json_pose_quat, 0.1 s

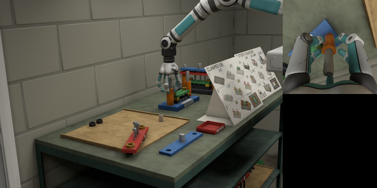R 740 -11 111, 0 0 -100, 100 -1 0, 52, tips 0 -34 146, 32 -10 147, 20 27 147, -20 27 147, -32 -11 147. Base. Camera -250 1588 544, 58 -78 -23, -81 -59 -4
{"arm": {"position": [0.740, -0.011, 0.111], "rotation": [0.002, 0.710, 0.705, -0.001], "gripper": 0.052, "thumb": [0.000, -0.034, 0.146], "index": [0.032, -0.010, 0.147], "middle": [0.020, 0.027, 0.147], "ring": [-0.020, 0.027, 0.147], "little": [-0.032, -0.011, 0.147]}, "base": [0.000, 0.000, 0.000]}

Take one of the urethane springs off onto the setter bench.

{"arm": {"gripper": 0.047, "thumb": [0.000, -0.031, 0.146], "index": [0.028, -0.009, 0.147], "middle": [0.018, 0.024, 0.147], "ring": [-0.018, 0.024, 0.147], "little": [-0.029, -0.010, 0.147]}}
